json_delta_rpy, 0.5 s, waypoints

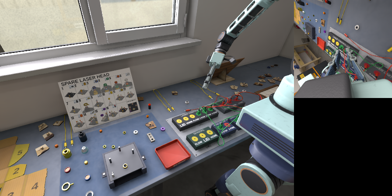R 414 1 156, -25 55 -80, 54 -61 -58, 24. Base. Camera -118 592 587, 76 -32 -57, -41 -91 -4

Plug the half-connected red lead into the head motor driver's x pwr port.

{"arm": {"position": {"x": 5.9, "y": 82.9, "z": -83.2}, "rotation": {"roll": -0.1, "pitch": -37.3, "yaw": 18.0}}, "base": {"forward": 0.0, "left": -0.1, "turn_left": 0.0}}
